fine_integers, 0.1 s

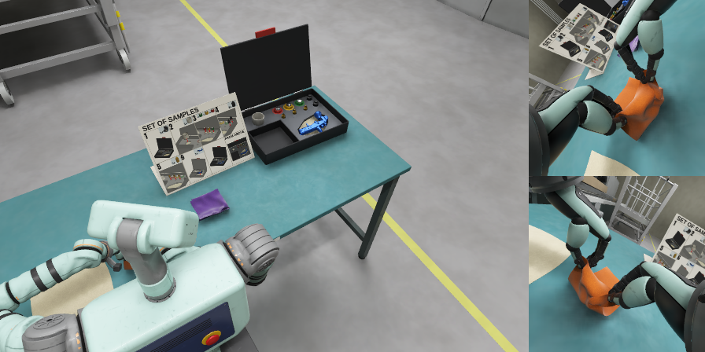R 341 -4 82, 12 32 -94, 99 -13 8, 0, tips 12 37 104, 15 46 106, 3 43 105. L 378 71 81, -3 -1 -100, -73 68 2, 0, tips 15 -37 102, 18 -49 105, 4 -46 104. Base. Camera -386 -19 1180, 57 -34 -75, -51 -86 0
34115,-380,8238,-21978,-19559,-4614,0,1178,3750,10374,1456,4560,10595,274,4320,10497,37836,7107,8061,12450,-28431,-4,0,1496,-3697,10241,1772,-4913,10533,357,-4636,10419,0,0,0

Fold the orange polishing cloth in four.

34264,-551,6899,-22189,-19386,-4493,0,1430,5466,9571,1609,3053,9981,362,3787,10204,38343,7000,7217,12231,-28510,-68,24,1465,-4881,9728,1684,-3637,10022,396,-4330,10251,-1,0,1
